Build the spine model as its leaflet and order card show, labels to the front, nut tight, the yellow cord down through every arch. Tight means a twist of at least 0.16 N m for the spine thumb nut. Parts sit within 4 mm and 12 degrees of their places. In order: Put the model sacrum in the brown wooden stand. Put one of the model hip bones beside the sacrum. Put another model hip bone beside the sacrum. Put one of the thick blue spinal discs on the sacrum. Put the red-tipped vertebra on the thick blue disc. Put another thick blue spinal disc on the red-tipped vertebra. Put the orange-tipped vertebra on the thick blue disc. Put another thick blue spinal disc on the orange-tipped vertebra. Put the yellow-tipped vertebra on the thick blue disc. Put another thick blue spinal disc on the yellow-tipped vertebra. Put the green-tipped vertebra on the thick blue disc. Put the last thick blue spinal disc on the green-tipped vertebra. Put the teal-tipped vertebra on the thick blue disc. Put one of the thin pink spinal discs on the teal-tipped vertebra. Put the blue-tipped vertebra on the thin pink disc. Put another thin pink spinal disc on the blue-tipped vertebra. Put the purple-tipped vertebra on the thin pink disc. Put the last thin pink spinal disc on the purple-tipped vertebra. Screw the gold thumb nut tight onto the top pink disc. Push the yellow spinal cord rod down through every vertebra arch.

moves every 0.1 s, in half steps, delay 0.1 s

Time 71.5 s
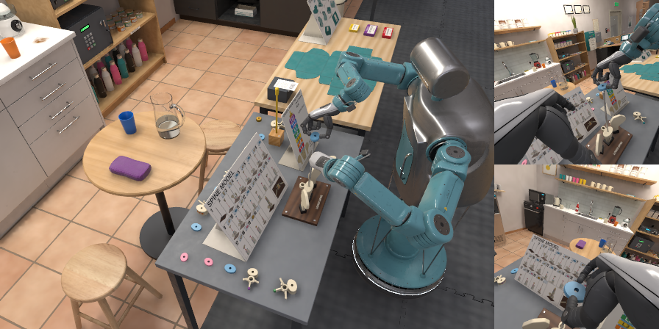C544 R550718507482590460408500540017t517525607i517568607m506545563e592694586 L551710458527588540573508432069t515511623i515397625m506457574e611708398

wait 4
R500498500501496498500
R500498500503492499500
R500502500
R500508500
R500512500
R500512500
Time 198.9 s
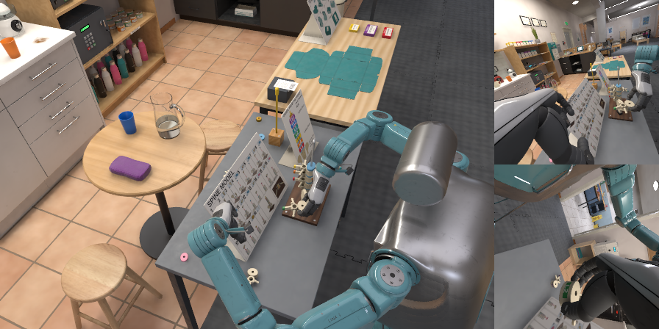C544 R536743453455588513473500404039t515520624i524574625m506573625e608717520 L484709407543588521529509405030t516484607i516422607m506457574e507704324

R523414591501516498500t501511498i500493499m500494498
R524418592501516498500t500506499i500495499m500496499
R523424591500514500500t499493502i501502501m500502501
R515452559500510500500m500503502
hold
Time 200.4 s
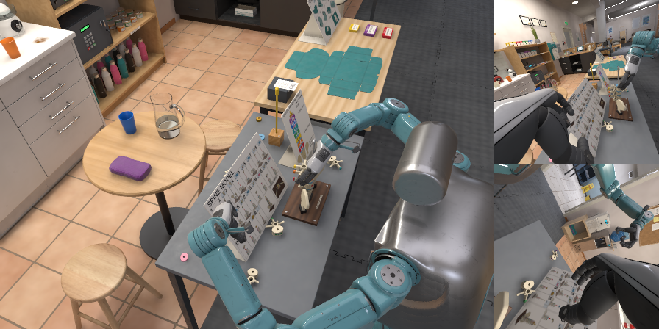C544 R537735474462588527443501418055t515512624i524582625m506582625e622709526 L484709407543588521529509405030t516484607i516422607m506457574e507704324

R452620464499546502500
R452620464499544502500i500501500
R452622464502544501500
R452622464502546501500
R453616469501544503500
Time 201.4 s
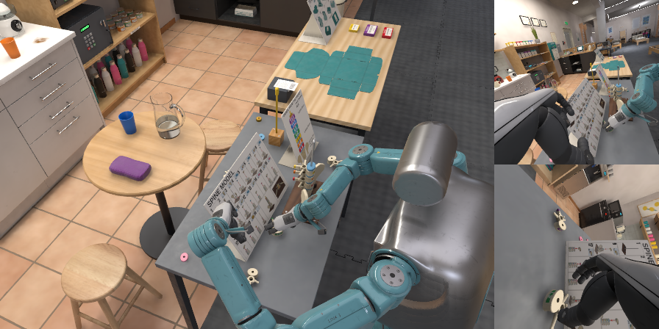C544 R517792462487588545404500472060t515509624i524584625m506584625e596743500 L484709407543588521529509405030t516484607i516422607m506457574e507704324

R498514503
R498506503
hold
R502502501
hold
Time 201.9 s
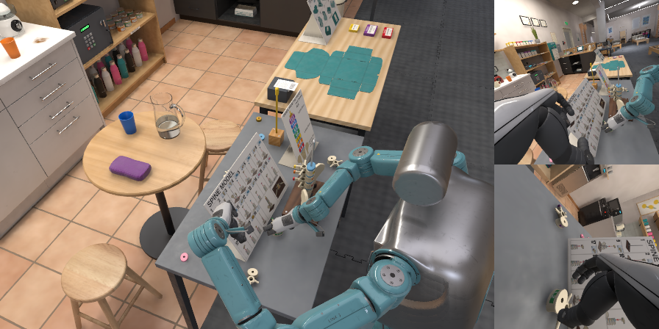C544 R516794462487588545404500473060t515509624i524584625m506584625e596744500 L484709407543588521529509405030t516484607i516422607m506457574e507704324

hold
R501514507501496498500
R501528514
R501538519500496500500
R498540520t500504500i500497500m500497500
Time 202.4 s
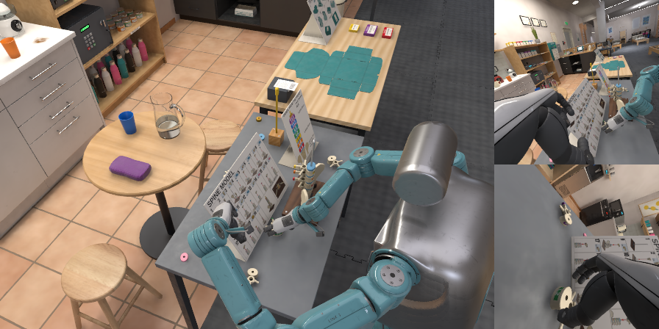C544 R517798464487588545404501471060t515509624i524584625m506584625e597745500 L484709407543588521529509405030t516484607i516422607m506457574e507704324

R497530517t500509500i500491500m500492500
R498516508t500513500i500488500m500488500
R499506502t500511500i500489500m500489500
Rt500503500i500499500m500499500
Rt501507499i499499500m500498499
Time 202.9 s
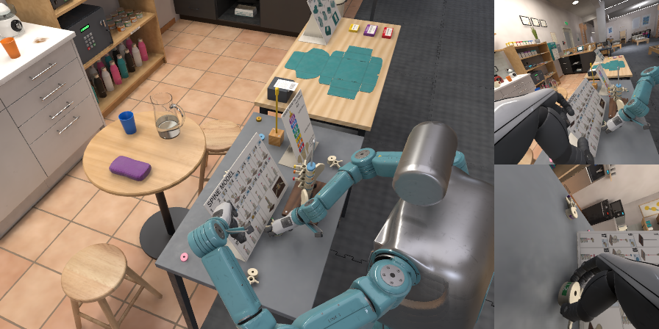C544 R516803467486588545405500470041t515518625i524573626m506574626e600747500 L484709407543588521529509405030t516484607i516422607m506457574e507704324

Rt501513498i499497499m500496498
Rt501512498
Rt501513498i499493499m500492498
R500498500
R500486500e494486506
R499468502
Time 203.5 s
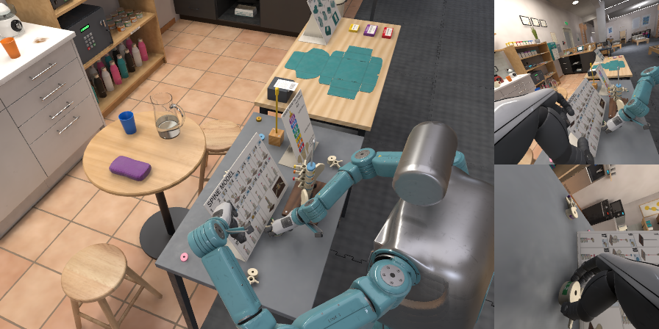C544 R516803467486588545405500470039t515520624i524574625m506575625e600747500 L484709407543588521529509405030t516484607i516422607m506457574e507704324

R503444504500496500500
R506422510500492500500
R513402521500486500500
R521386532500478500500
R528378541500472500500e538418563
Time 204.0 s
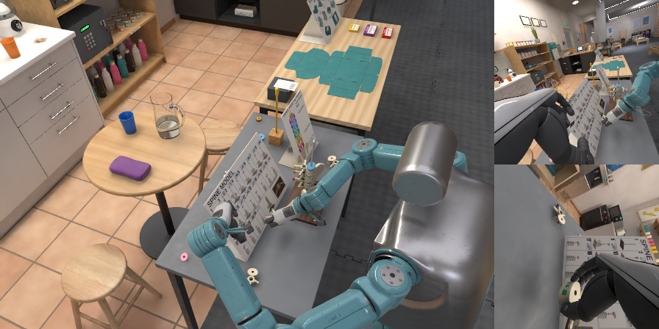C544 R517787469483588544406500465039t515520624i524573625m506574625e600738507 L484709407543588521529509405030t516484607i516422607m506457574e507704324

R530376544501470498500e545414559
R533376544501472498500e550418553
R537378544500472500500e557424546
R540378543500472500500
R542378544498470499500
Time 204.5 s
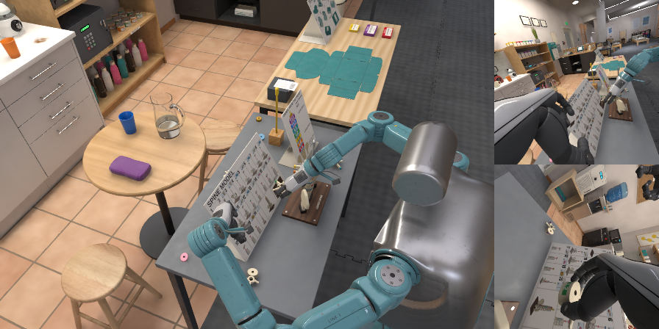C544 R525754480472588539419500442039t515520624i524573625m506574625e613718522 L484709407543588521529509405030t516484607i516422607m506457574e507704323

R545380543498470499500
R547382547500472500500
R550388551501470498500
R553398557499468497500
R553424562498468499500
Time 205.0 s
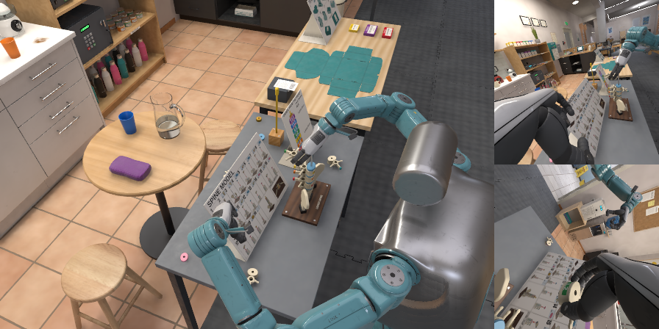C544 R537723492463588530437501422039t515520624i524573625m506574625e628704528 L484709407543588521529509405030t516484607i516422607m506457574e507704323

R552452563500470500500
R542482556500474500500
R532500545500482500500
R520508530498490499500e517504503
R510506515t500513498i500494499e511498501
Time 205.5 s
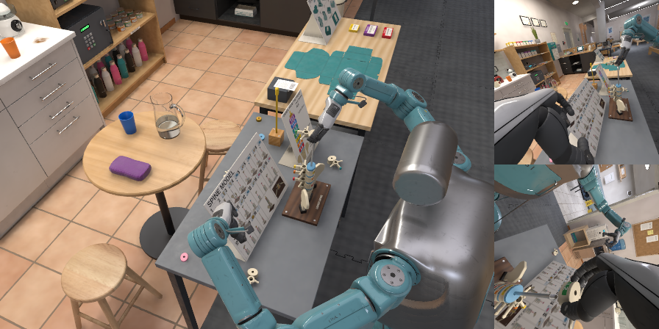C544 R549712506456588520459500409039t515520624i524573625m506574625e637704530 L484709407543588521529509405030t516484607i516422607m506457574e507704323

R503502504501498498500
R499500502
hold
hold
hold
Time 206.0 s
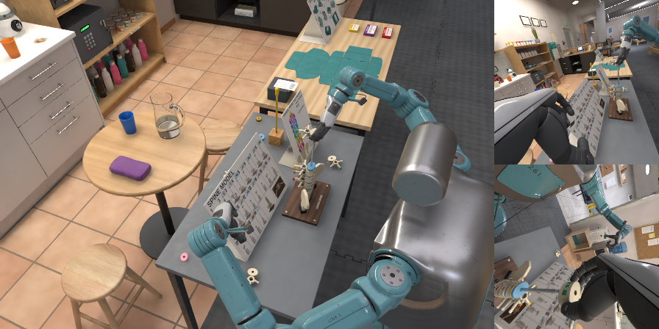C544 R551713508457588519461501408039t515520624i524573625m506574625e639704530 L484709407543588521529509405030t516484607i516422607m506457574e507704324

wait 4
R501500498
R501500498499502497500
R501502498497502496500
R500506500
R500510500
R502510501
R500510500
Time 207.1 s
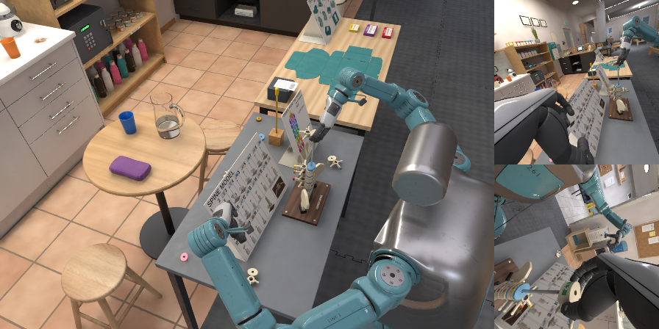C544 R551714507459589518460500408039t515520624i525573625m506574625e638704530 L484709407543588521529509405030t516484607i516422607m506457574e507704324

R500512500
R500512500
R500512500
R500508500
hold
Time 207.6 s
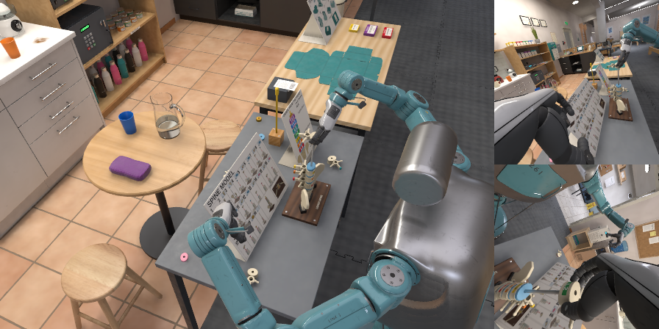C544 R551717507459589518460500408039t515520624i525573625m506574625e639706530 L484709407543588521529509405030t516484607i516422607m506457574e507704324

hold
R500516500
R500536500
R500568500
R500594500
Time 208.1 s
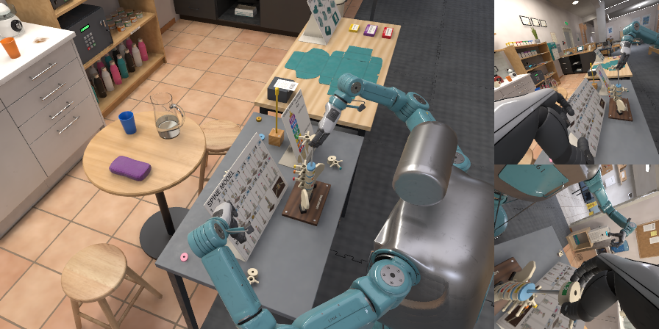C544 R551721507459589518460500408039t515520624i525573625m506574625e640708530 L484709407543588521529509405030t516484607i516422607m506457574e507704324

R502604501e523538499
R502598501500498500500e522532498
R501576498
R501552498t501510498i499495499m500495499
R500528500t500503500i500498500m500498500
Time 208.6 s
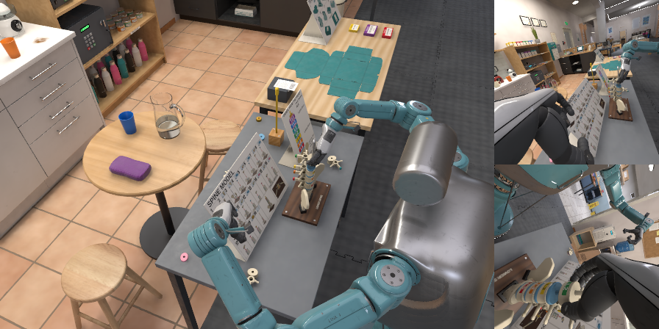C544 R551746507459589518461500408039t515520624i525573625m506574625e646717530 L484709407543588521529509405030t516484607i516422607m506457574e507704324

R500514500t500499500i500501500m500501500
Rt500499500i500502500m500501500
Rt500499500i500502500m500502500
Rt500498500i500503500m500502500
Rt500494500i500506500m500506500
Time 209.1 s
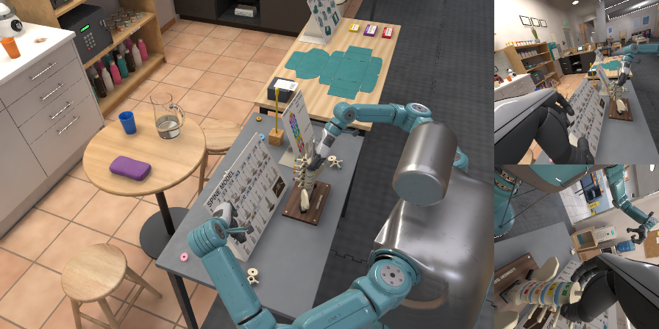C544 R551749507458589518461500408044t514517625i525576625m506577626e646719530 L484709407543588521529509405030t516484607i516422607m506457574e507704324

Rt500494500i500506500
Ri499504500
Rt501498500i499502500
R502496501t501500500
R506486497
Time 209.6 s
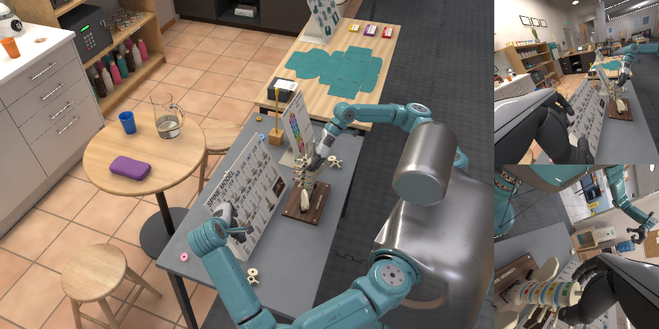C544 R551749507459589518461500408056t515511625i524582625m506582626e646719530 L484709407543588521529509405030t516484607i516422607m506457574e507704324

R515472494
R523456492499502497500
R533446498498506495500
R549444514495518488500
R566446534489530482500
